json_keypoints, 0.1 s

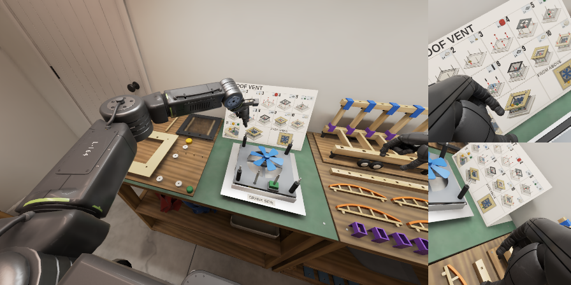R 525 -406 228, 0 0 -100, 87 50 0, 24, tips 13 14 105, 13 65 106, 5 37 62, -8 33 56, -18 32 50. L 666 19 187, 0 -29 -96, -100 7 -2, 17, tips 13 -19 104, 13 -60 106, 6 -36 62, -8 -33 55, -18 -33 50. Base. Camera 134 20 542, 71 19 -68, 26 -97 0
{"right": {"points": [525.8, -406.1, 347.7, 506.1, -417.3, 227.8, 544.5, -395.3, 227.6], "thumb": [12.6, 13.7, 104.7], "index": [12.8, 64.6, 105.5], "middle": [5.1, 36.5, 62.4], "ring": [-8.4, 33.4, 55.7], "little": [-18.1, 32.5, 50.4]}, "left": {"points": [666.3, 53.9, 301.5, 648.0, 20.0, 186.4, 684.4, 17.4, 187.1], "thumb": [13.1, -19.2, 104.3], "index": [13.0, -60.2, 105.8], "middle": [5.7, -36.5, 61.8], "ring": [-8.0, -33.3, 55.3], "little": [-17.7, -33.0, 49.8]}, "base": [0.0, 0.0, 0.000]}

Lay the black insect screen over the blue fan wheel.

{"right": {"points": [526.0, -405.7, 347.7, 506.3, -417.0, 227.8, 544.8, -394.9, 227.6], "thumb": [12.6, 13.3, 104.7], "index": [12.7, 64.4, 105.5], "middle": [5.1, 36.6, 61.8], "ring": [-8.5, 33.7, 55.4], "little": [-17.7, 32.9, 50.0]}, "left": {"points": [676.2, 133.4, 309.5, 657.9, 102.1, 193.7, 694.3, 100.4, 194.1], "thumb": [13.2, -19.2, 104.4], "middle": [5.7, -36.5, 62.0], "little": [-17.5, -33.0, 50.0]}, "base": [0.1, 0.2, 0.000]}
